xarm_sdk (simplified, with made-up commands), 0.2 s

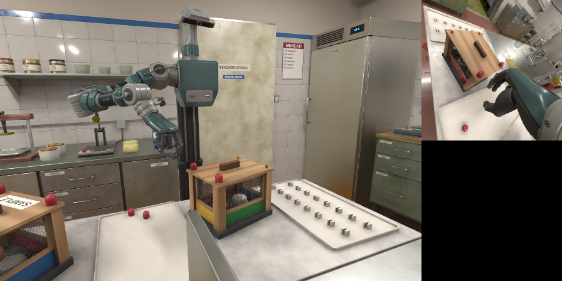R 459 -194 226, 1 -1 -100, 71 71 0, 32, tips 15 24 124, 24 70 126, 7 71 126, -10 40 66, -22 39 60. Base. Camera 1166 -284 406, -93 31 -19, 32 95 -2
arm.set_servo_cartesian([458.9, -194.2, 225.7, 179.8, 0.6, 135.1])
arm.set_gripper_position(281)
arm.move_thumb(15.0, 23.6, 124.2)
arm.move_index(23.9, 70.2, 125.5)
arm.move_middle(6.5, 70.5, 125.8)
arm.move_ring(-9.7, 40.2, 65.8)
arm.move_little(-21.6, 38.9, 59.6)
base.move(0.0, 0.0, 0.0)

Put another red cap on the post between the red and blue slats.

arm.set_servo_cartesian([447.6, -238.6, 213.2, 179.8, 0.4, 135.0])
arm.set_gripper_position(285)
arm.move_thumb(15.1, 22.9, 124.3)
arm.move_index(23.8, 70.3, 125.5)
arm.move_middle(6.5, 70.6, 125.7)
arm.move_ring(-9.8, 40.3, 66.0)
arm.move_little(-20.9, 39.7, 58.8)
